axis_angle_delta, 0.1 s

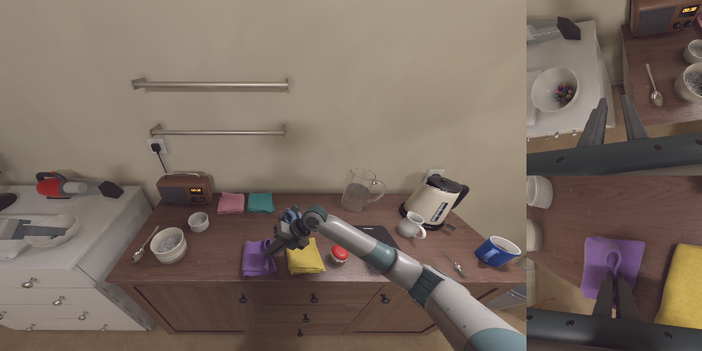R 534 -17 148, 0 58 -82, 0 -82 -58, 6. L 492 659 337, 57 0 -82, 0 -100 0, 26. Base. Head 0 35. Camera 142 2 800, 82 0 -57, 0 -100 0

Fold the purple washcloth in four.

right position: 0.0 0.0 0.1; rotation: -0.70 0.71 0.01 0.1; gripper: 3.6
left position: 0.0 0.0 0.0
base: 0.0 0.0 0.0
head: -0.1 0.0
